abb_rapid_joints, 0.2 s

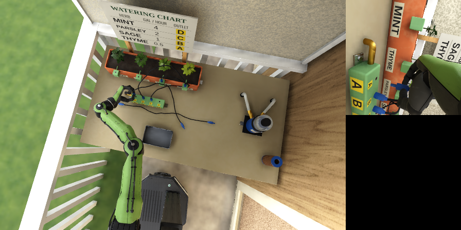R joints 3 67 54 -91 28, 175 -796 104, -89 -18 -43, 20 -98 0, 2, tips 17 34 107, 19 56 108, 6 45 63, -10 43 56. Torso joints 653. Base. Camera -88 -515 1234, 3 -16 -99, -99 -11 -1
MoveAbsJ [2.6,67.1,53.9,-90.9,28.1], vmax, fine, tool0;
g_MoveTo 2.0;
Set_thumb [16.6,33.8,106.8];
Set_index [19.1,56.4,108.5];
Set_middle [6.4,45.2,62.5];
Set_ring [-9.9,42.9,55.9];
Set_torso [653.0];
Set_base [0.0,0.0,0.0];

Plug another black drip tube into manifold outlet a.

MoveAbsJ [-0.2,66.3,54.7,-87.4,29.4], vmax, fine, tool0;
g_MoveTo 0.0;
Set_thumb [18.0,43.0,102.5];
Set_index [20.4,46.8,103.3];
Set_ring [-9.9,42.9,56.0];
Set_base [0.1,0.0,0.0];
